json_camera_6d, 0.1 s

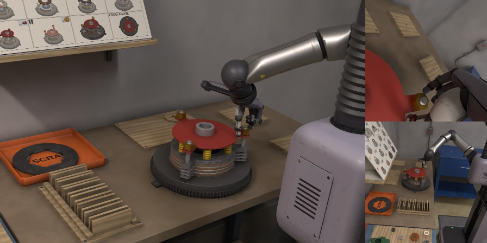R 162 20 1305, -8 91 41, 64 -27 72, 27, tips 12 12 104, 13 67 105, 6 36 62, -8 34 55. Base. Camera 676, 8 -91 -41
{"arm": {"position": [0.162, 0.020, 1.305], "rotation": [-0.762, -0.323, 0.561, 0.642, -0.271, 0.717], "gripper": 0.027, "thumb": [0.012, 0.012, 0.104], "index": [0.013, 0.067, 0.105], "middle": [0.006, 0.036, 0.062], "ring": [-0.008, 0.034, 0.055]}, "base": [0.000, 0.000, 0.000]}

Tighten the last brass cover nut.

{"arm": {"position": [0.165, 0.001, 1.297], "rotation": [-0.762, -0.323, 0.561, 0.642, -0.271, 0.717], "gripper": 0.027, "thumb": [0.013, 0.012, 0.104], "index": [0.013, 0.066, 0.105], "middle": [0.006, 0.036, 0.062], "ring": [-0.008, 0.034, 0.055]}, "base": [0.000, 0.000, 0.000]}
